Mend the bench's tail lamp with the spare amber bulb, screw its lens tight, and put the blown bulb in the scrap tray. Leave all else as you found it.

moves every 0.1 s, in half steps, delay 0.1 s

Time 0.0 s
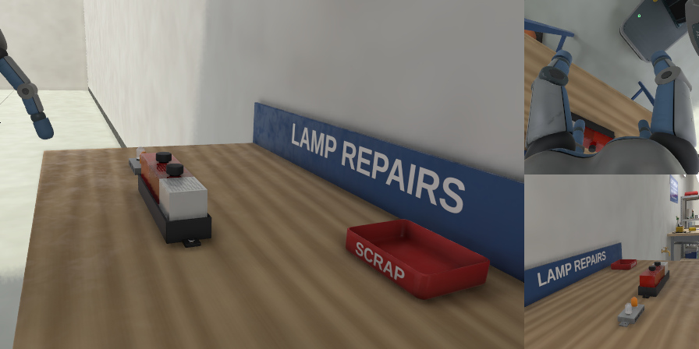C516 R404530394500600500476500597160t500407658i593500658m500593658r407500658e335458374

hold
B505500494
B518500479
B532499460
R506502500 B541498448
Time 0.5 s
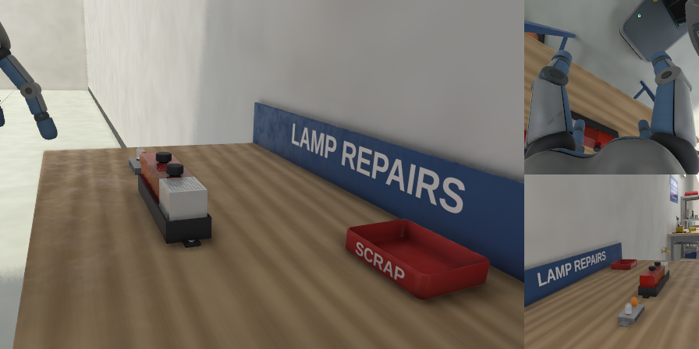C516 R408529391500600500480500598160t500407658i593500658m500593658r407500658e338458374

R501500497 B541498449
B532499461
B517499480
R496498502 B510500502
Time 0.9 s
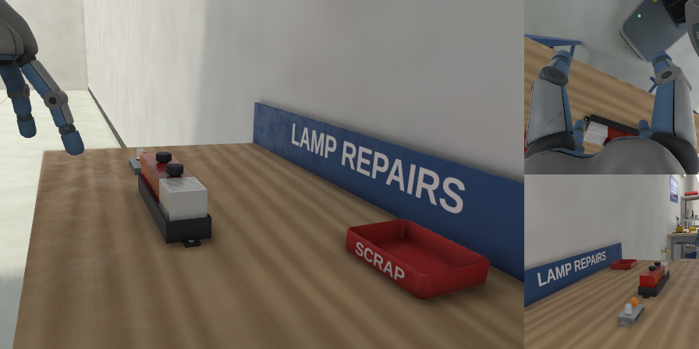C516 R422530378500600500493500600160t500407658i593500658m500593658r407500658e350458370

B517500523
R503502503 B532501541
R508504503 B545502555
B552503563
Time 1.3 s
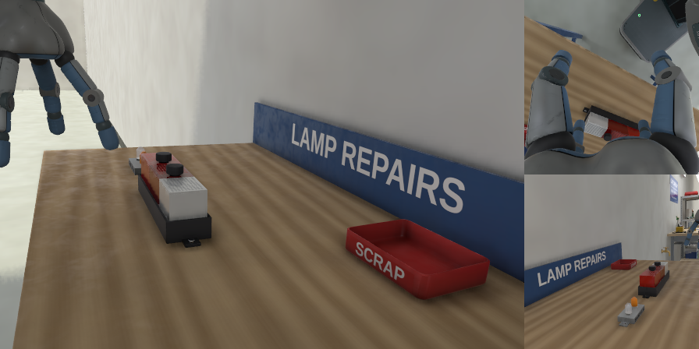C516 R433530387500600500486500599160t500407658i593500658m500593658r407500658e360458373

B554503563
R501500502 B550503558
B541502547
B528501531
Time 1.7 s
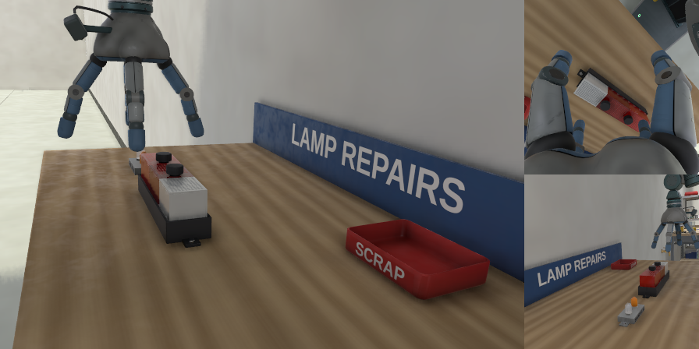C516 R457530414500600500467500595160t500407658i593500658m500593658r407500658e387458386

B513500513
R496498495
hold
hold
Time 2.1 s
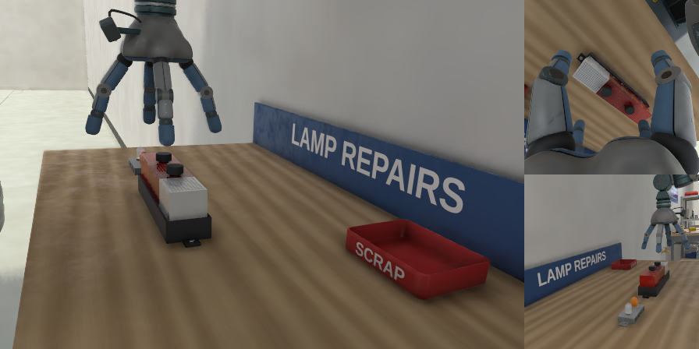C516 R460530420500600500464500593160t500407658i593500658m500593658r407500658e395458391

hold
hold
hold
hold
R502502510500516500500t500504500i496500500m500496500r504500500
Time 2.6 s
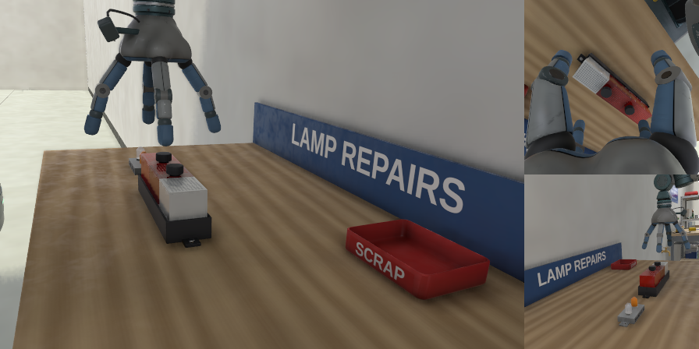C516 R460530419500600500464500593160t500407658i593500658m500593658r407500658e395458391

R504502524500534500500t500512500i488500500m500488500r512500500
R506504541500556500500
R508506551500570500500t500511500i489500500m500489500r511500500
R508508551500570500500t500511499i490500499m500490499r510500499
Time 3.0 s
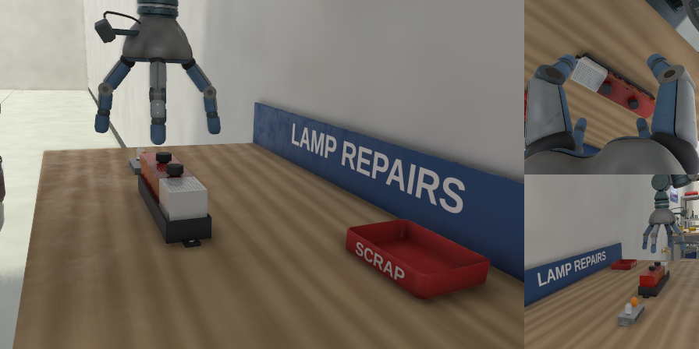C516 R461530424500600500486500599148t500417658i584500658m500584658r416500658e396458393

R507506543500560500500t500511500i489500500m500489500r511500500
R505502528500544500500t500511500i489500500m500489500r511500500
R503502518502528499500t500505500i490500500m500490500r510500500
R502502510502514499500t500505500i496500500m500496500r504500500
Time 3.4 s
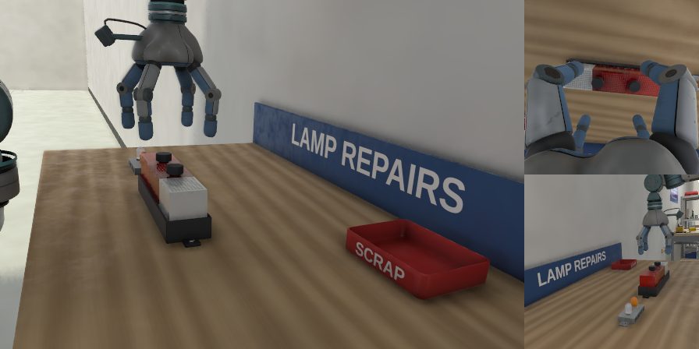C516 R463531433500600499529501596124t500429658i572500658m500572658r428500658e400458399

R500500506500506500500i496500500m500496500r504500500
R501500502t500512500i484500500m500484500r516500500
Rt500501500i498500500m500498500r502500500
hold
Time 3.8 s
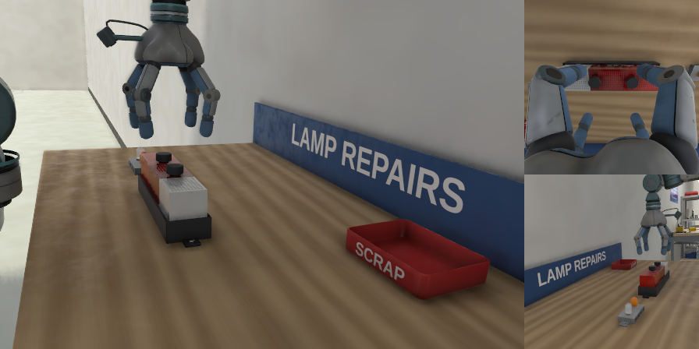C516 R463532434500600500536500593110t500436658i565500658m500565658r436500658e400458400

hold
hold
R499502503500516500500t500512500i489500500m500489500r511500500
R498504505500534500500t500512500
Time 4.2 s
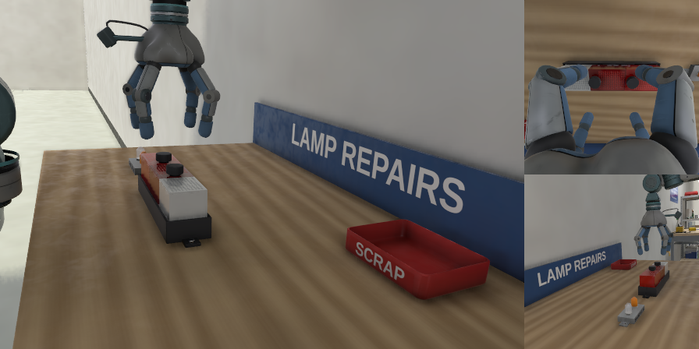C516 R463532434500600500536500593111t500435658i565500658m500565658r435500658e400458400

R495506509500554500500t500512500i489500500m500489500r511500500
R494508511500570500500t500512500i488500500m500488500r512500500
R493512514500584500500t500512500i488500500m500488500r512500500
R493512516500592500500t500512500i488500500m500488500r512500500
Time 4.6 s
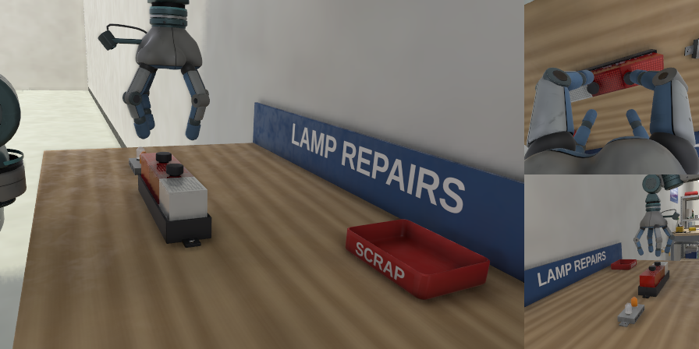C516 R462533436500600500566500575085t500449658i553500658m500553658r447500658e400458401

R493512514500594500500t500513500i487500500m500487500r513500500
R493512514500594500500t500513500i487500500m500487500r513500500
R491512515500594500500t500505499i494500499m500494499r506500499e497500510
R492512516500596500500t500512495i481500493m500481493r519500493
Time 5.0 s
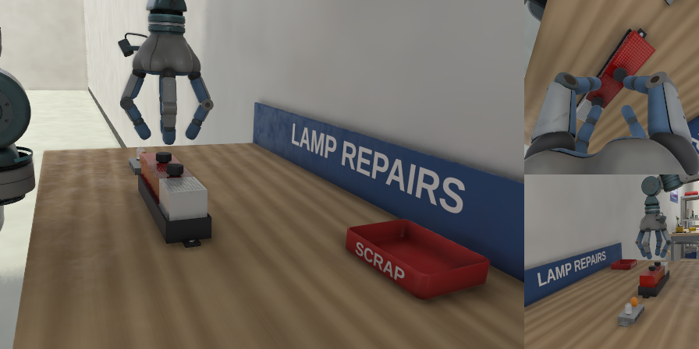C516 R461536439500600500598500518054t500465658i538500658m500538658r462500658e399458404

R493512514502596499500t500503500i495500500m500495500r505500500
R495514513502594499500t500514495i478500491m500478491r522500491
R494514511500594500500t500525487i464500477m500464477r536500477
R494514511500594500500t500504499i493500498m500493498r507500498
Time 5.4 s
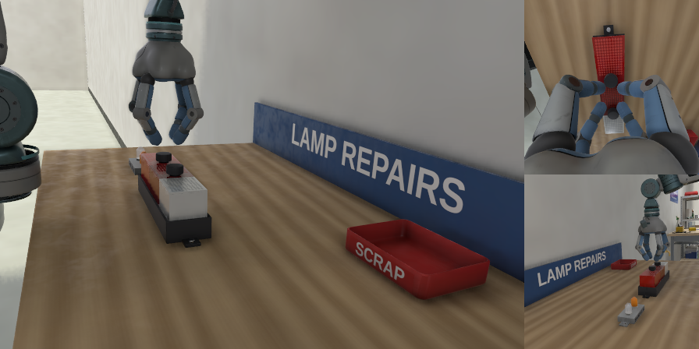C516 R459538442500600500587500451032t500474656i525500655m500525655r475500655e398458407

R496514510500594500500t500488506i516500508m500516508r484500508
R495516509500594500500
R497516508500596500500
R496518506500594500500m500506502e496500517
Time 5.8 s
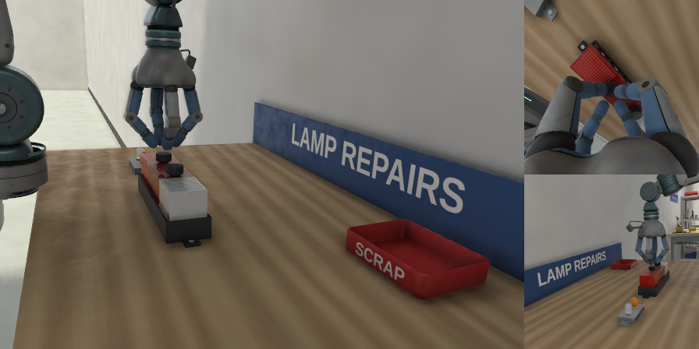C516 R458541444500600500537500407031t500474657i523500655m500523656r477500655e396458412

R498516505500590500500e497500514
R499516503500582500500r499500500
R499514503500570500500
R498512501500554500500
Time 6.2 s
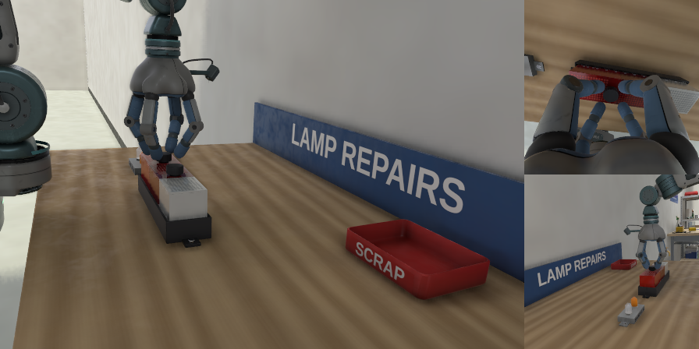C516 R458545445500600500474500404040t500471658i529500658m500529658r471500658e395458416

R500508500500538500500
R500504500500524500500
R500502500499512498500
hold
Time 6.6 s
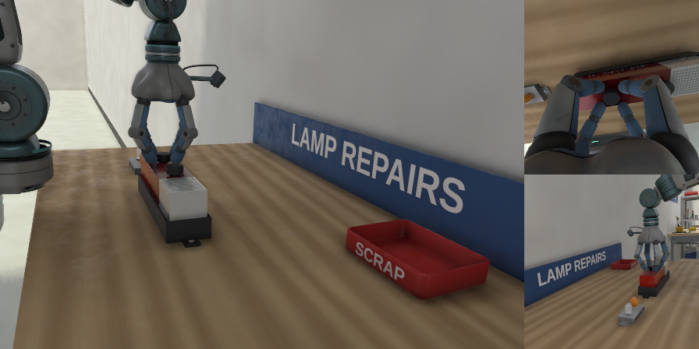C516 R458547445500600500446500416040t500471658i529500658m500529658r471500657e395458418

R500500500500500500500
hold
hold
Rt500506500i495500500m500495500r505500500
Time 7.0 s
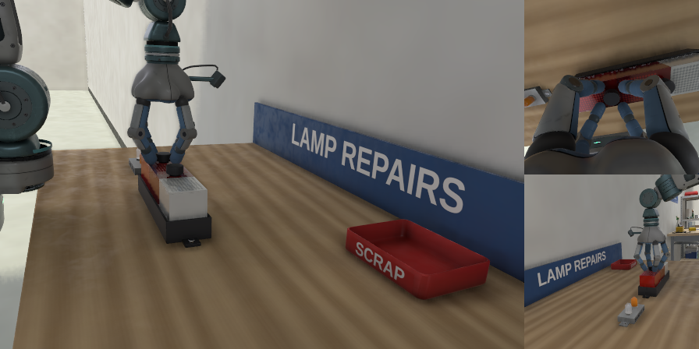C516 R458547445500600500444500417040t500471658i529500658m500529658r471500657e395458418

hold
Rt500506500i494500500m500495500r505500500
Rt500506500i494500500m500495500r505500500
Rt500506500i495500500m500495500r505500500
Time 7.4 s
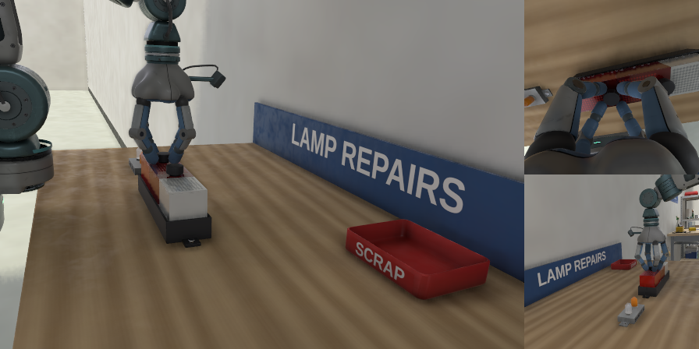C516 R458547445500600500444500417030t500476658i525500658m500525658r475500658e395458418

Rt500503500i494500500m500495500r505500500
Rt500500499i499500500m500499500r502500500
Rt500517491i476500487m500476487r523500487
Rt500532479i456500466m500457467r543500467
Rt500541468i446500446m500447447r553500447
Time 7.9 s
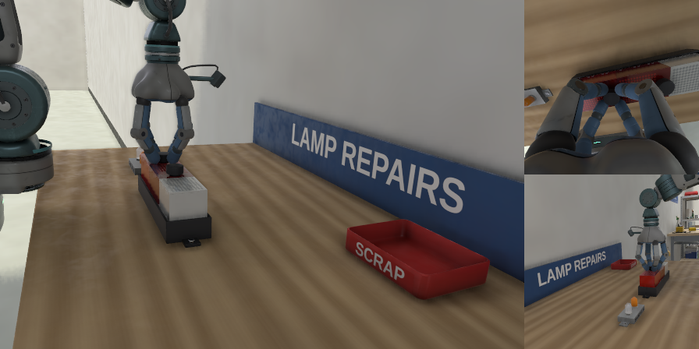C516 R458547445500600500444500417025t500478658i521500658m500522658r478500658e395458418

Rm500448448r552500449
Rt500539470i448500448m500448449
hold
hold
R500498500500476500500
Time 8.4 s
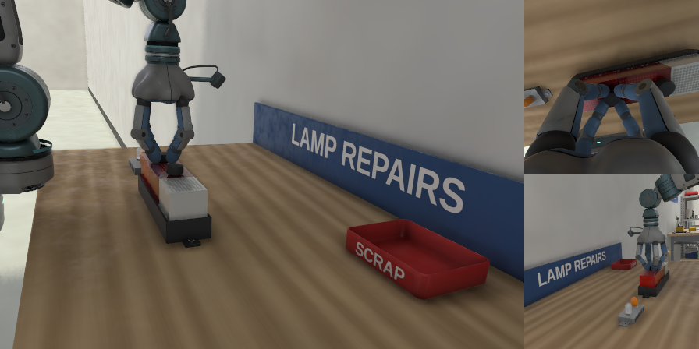C516 R458547445500600500444500417019t500481656i519500657m500520657r480500657e395458419

R500498500500450500500
R500498500500416500500
R500498500500392500500
R500496500500380500500
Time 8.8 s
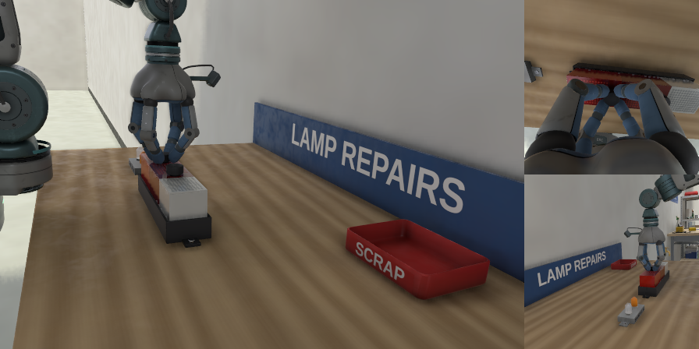C516 R458547446500600500485500401019t500481656i519500657m500520657r480500657e396458417

R500496500500378500500e514500471
R500496500500378500500
R500496500503376501500
R500496500501376502500
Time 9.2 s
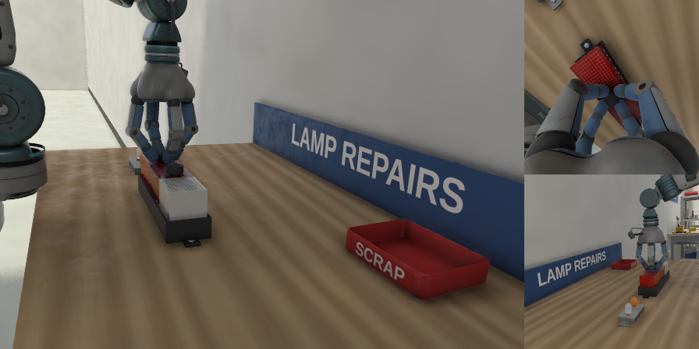C516 R458547446500600499566499425019t500481656i519500657m500520657r480500657e399458411

R500496500500378500500
R500496500500378500500
R500494500500378500500
R500494500500376500500
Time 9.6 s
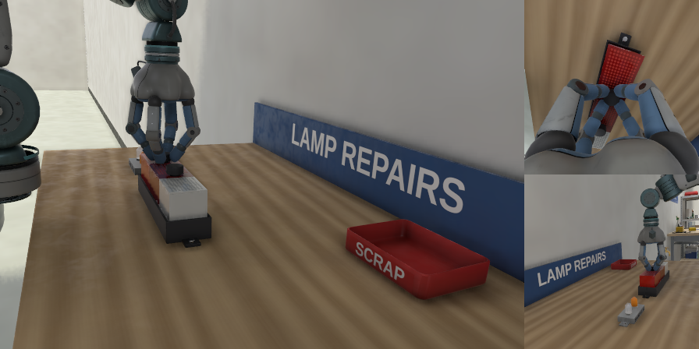C516 R457547446500600500600500504019t500481656i519500657m500520657r480500657e401458408

R500494500500376500500
R500494500500378500500
R500494500500378500500
R500494500500378500500
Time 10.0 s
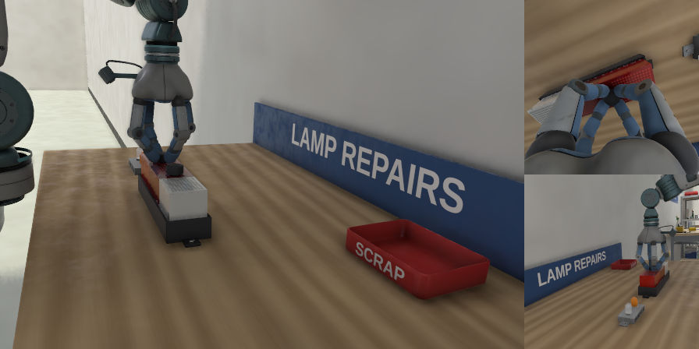C516 R457547445500600500561500580019t500481656i519500657m500520657r480500657e402458405

R500492500500376500500
R500492500500376500500
R500492500500378500500
R500492500500378500500
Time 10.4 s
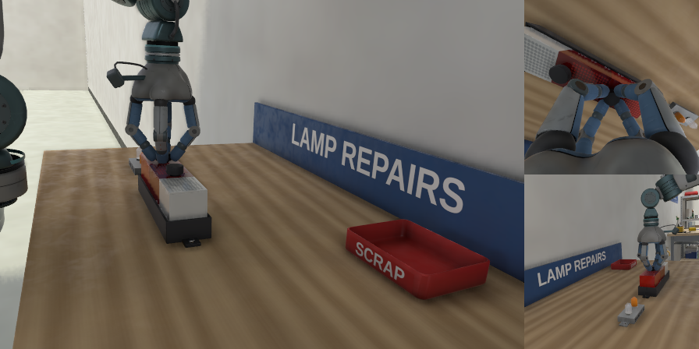C516 R458547445500600500487500599019t500481656i519500657m500520657r481500657e404458404

R500492500500376500500t500538471i448500447m500448448
R500492500501376497500
R500492500501378497500
R500492500500378500500
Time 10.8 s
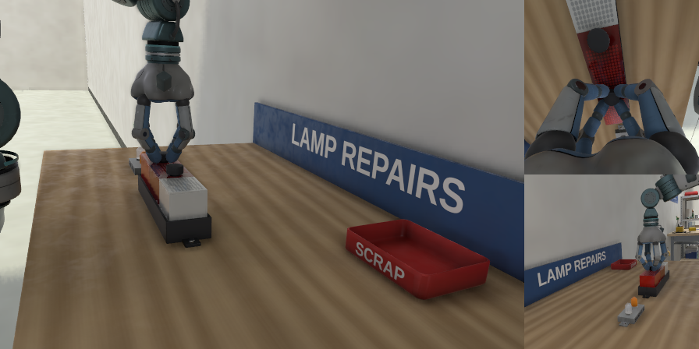C516 R458547445500600500410500543019t500481656i519500657m500520657r480500657e405458402

R500492500500386500500
R500492500500426500500
R500492500502470499500
hold
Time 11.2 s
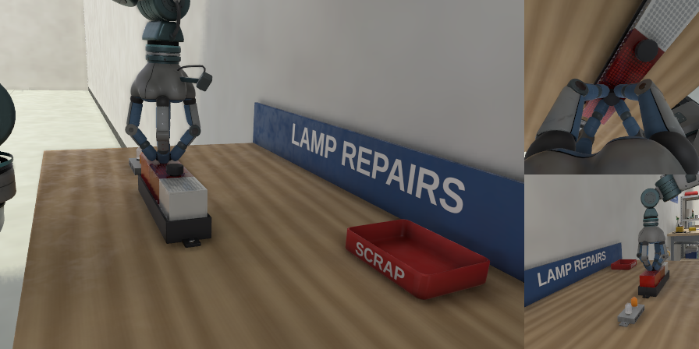C516 R458547445499600500402499480019t500481656i519500657m500520657r480500657e405458402

hold
R500496500499502498500t500530480i456500463m500456464r543500465
R500498500499506498500t500511495i482500491m500483491r517500491
R500498500500520500500t500499500i501500500m500501500r499500500
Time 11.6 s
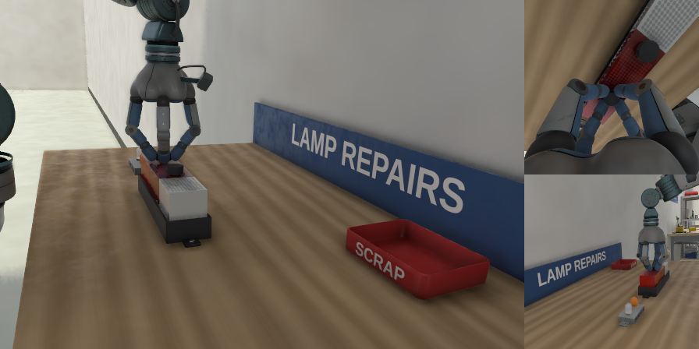C516 R458547445500600500402500479020t500481656i519500657m500520657r480500657e405458402

R500498500500538500500t500497500i503500500m500503500r497500500
R500500500500572500500t500495500i505500500m500505500r495500500
R500500500500604500500i503500499
R499502498501620502500t500498500r498500500e502500499
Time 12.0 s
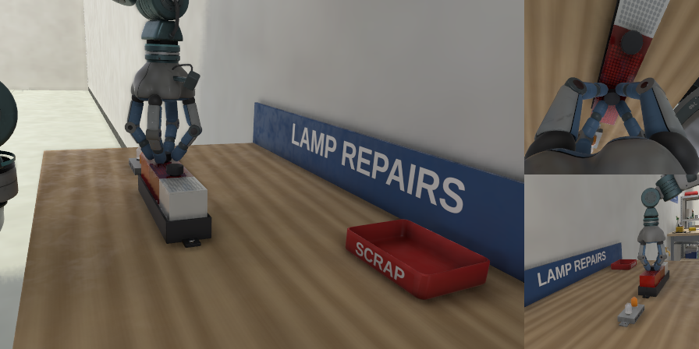C516 R458547445500600500402500518028t500477657i523500657m500524657r476500657e405458402

R497500499501624502500t500499500i502500500r499500500
R499500498500624500500t500498500i502500500m500501500r499500500
R499500503498624501500
R501500502500626500500r498500500
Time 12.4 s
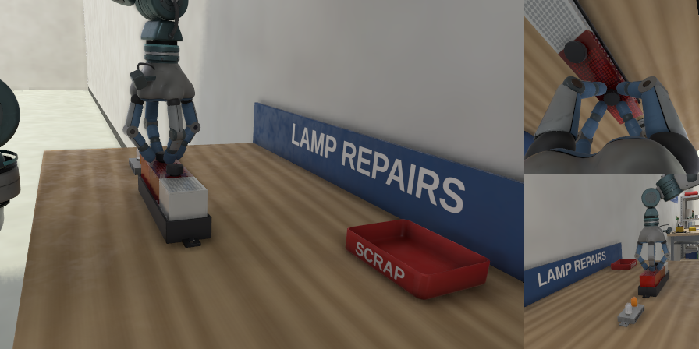C516 R458547445500600500451500587033t500474657i526500657m500526657r475500657e404458402

R499500498500626500500i501500500
R499500498501624502500
R500500500501624502500
R500500500500624500500
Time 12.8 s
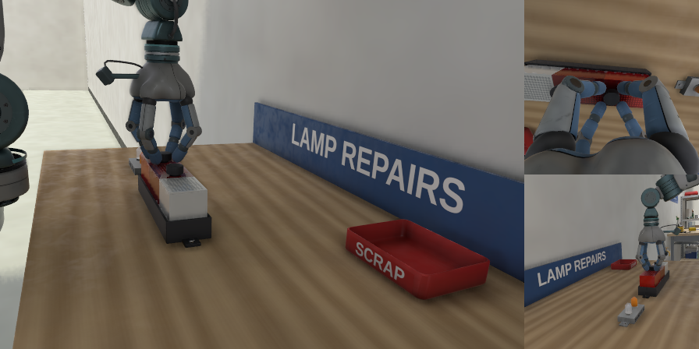C516 R458547445500600500538500592034t500474657i527500657m500526657r473500657e403458404

R501500502500624500500
R500500500500624500500
R500500500500624500500e495500509
R500498500500624500500
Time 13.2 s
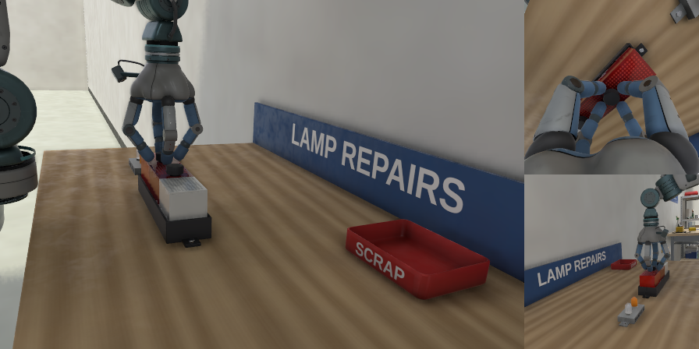C516 R458547445500600500596500528034t500474657i527500657m500526657r473500657e402458407

R500500500500624500500
R500500500500624500500
R500500500500624500500
R500500500500624500500
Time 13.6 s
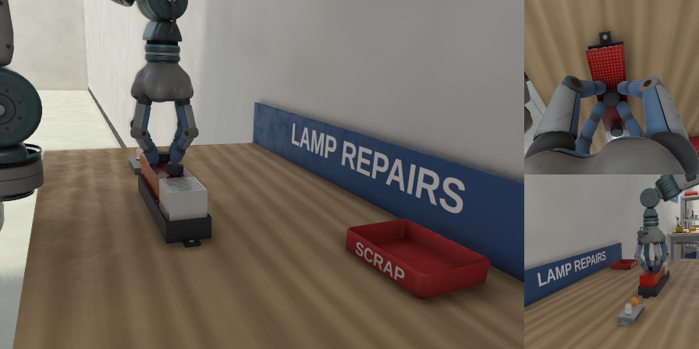C516 R458547445500600500582500442034t500474657i527500657m500526657r473500657e400458409

R500500500500624500500
R500498500500624500500e488502518
R500500500500624500500
R500500500500624500500
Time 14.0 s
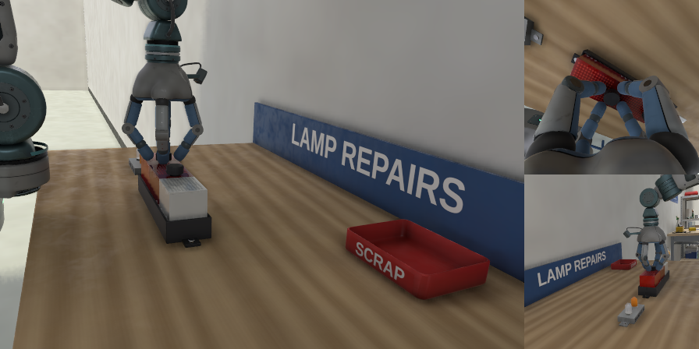C516 R458547445500600500506500400034t500474657i527500657m500526657r473500657e397458414

R499500503500616500500
R498498501500576500500
hold
hold
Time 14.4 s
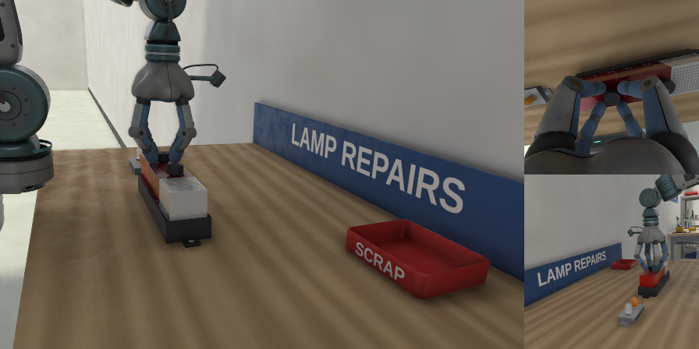C516 R457547446500600500443500418034t500474657i527500657m500526657r473500657e395458419

hold
R500500500500496500500t500504500i496500500m500496500r504500500
R502500499500490500500
R502500499500474500500i496500500m500496500
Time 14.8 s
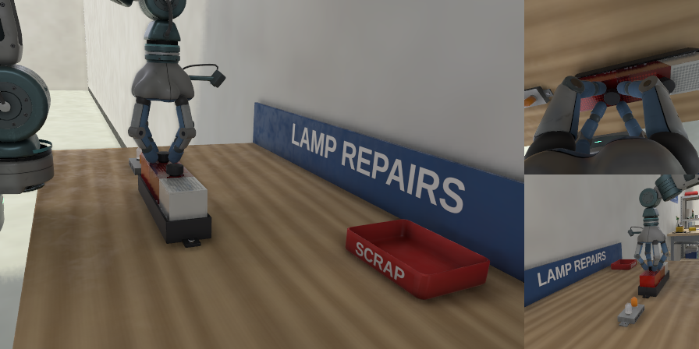C516 R457547446500600500444500417031t500475657i525500657m500525657r474500657e395458419

R500500500500456500500t500504500i496500500m500496500r504500500
R500500500500422500500i496500500m500496500r504500500e510498477
R500500500500394500500t500504500i496500500m500501500r504500500
R500498500500380500500t500498500i501500500m500501500r501500500
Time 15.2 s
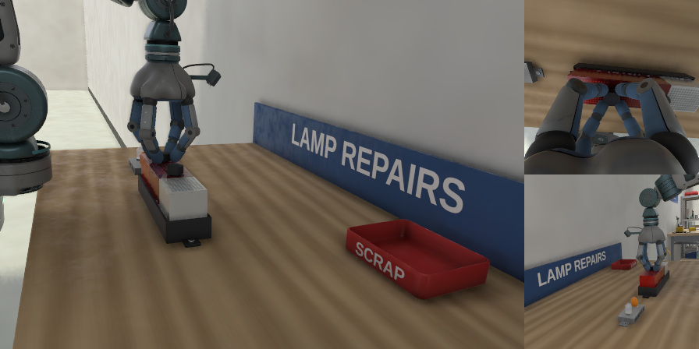C516 R458547446500600500483500401024t500479657i522500658m500522658r478500657e396458416

R500498500500376500500t500507497i490500495m500488495r510500495
R499500498500374500500t500514493i479500489m500476488r521500489
R502500499502376499500t500519489i470500482m500469482r529500482
R500498500500376500500t500518490i472500483m500472483r527500483
